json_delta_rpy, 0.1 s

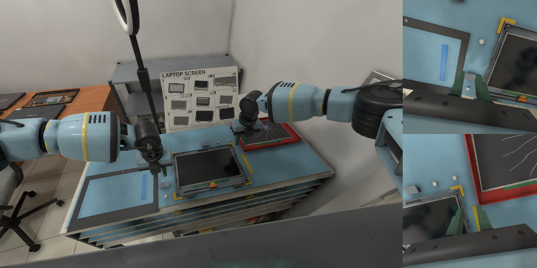R 534 -257 78, 1 0 -100, 7 -100 0, 29. L 427 100 67, 0 1 -100, 7 -100 -1, 25. Base. Head -8 45. Camera 104 -16 588, 70 -10 -71, -14 -99 0

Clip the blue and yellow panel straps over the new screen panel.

{"base": {"forward": -1.8, "left": 12.8, "turn_left": 0.0}}
